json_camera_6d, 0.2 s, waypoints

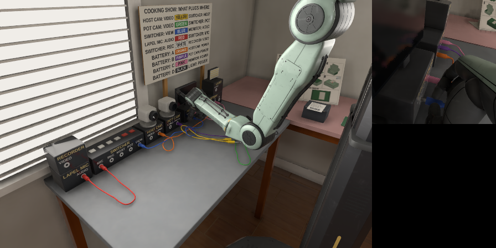R 39 -28 1318, -32 65 69, 69 -35 64, 0, tips 21 42 128, 25 67 130, 8 54 76, -14 52 67. Base. Camera 635, 1 -88 -48
{"arm": {"position": [0.039, -0.028, 1.318], "rotation": [-0.651, -0.682, 0.334, 0.688, -0.345, 0.638], "gripper": 0.000, "thumb": [0.021, 0.042, 0.128], "index": [0.025, 0.067, 0.130], "middle": [0.008, 0.054, 0.076], "ring": [-0.014, 0.052, 0.067]}, "base": [0.000, 0.000, 0.000]}

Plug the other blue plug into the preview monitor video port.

{"arm": {"position": [0.030, -0.032, 1.324], "rotation": [-0.657, -0.682, 0.323, 0.682, -0.354, 0.640], "gripper": 0.000, "thumb": [0.026, 0.063, 0.116], "index": [0.029, 0.047, 0.116], "middle": [0.008, 0.054, 0.076], "ring": [-0.014, 0.052, 0.067]}, "base": [0.000, 0.000, 0.000]}
